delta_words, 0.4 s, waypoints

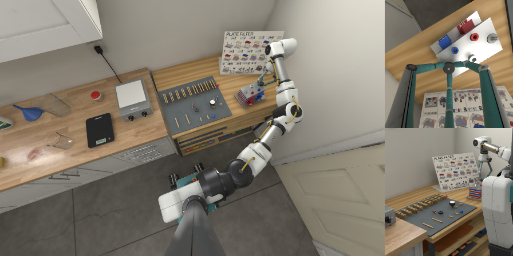R 491 852 667, 0 100 0, -80 0 60, 25, tips 0 -19 199, 17 10 199, -15 11 199. Base. Camera 972, -1 93 36, 100 1 0

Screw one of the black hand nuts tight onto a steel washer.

R up 1 cw 59 close 15t500510497i489493496m509491496 B500500500
